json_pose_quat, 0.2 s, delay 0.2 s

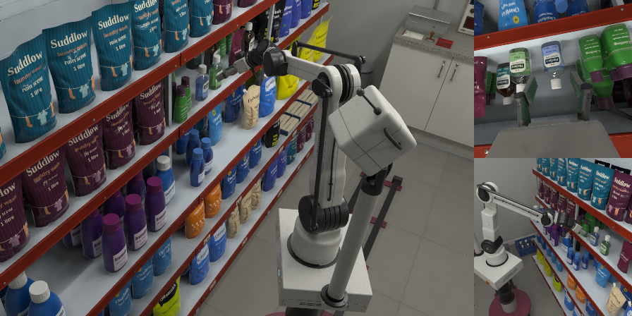R 409 -630 476, 67 -34 -65, 45 89 0, 70. Base. Camera 380 1170 1446, -3 -79 -62, -100 -3 8
{"arm": {"position": [0.409, -0.630, 0.476], "rotation": [0.405, 0.213, 0.884, -0.096], "gripper": 0.070}, "base": [0.000, 0.000, 0.000]}

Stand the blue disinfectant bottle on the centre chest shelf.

{"arm": {"position": [0.328, -0.589, 0.484], "rotation": [0.391, 0.214, 0.890, -0.093]}}
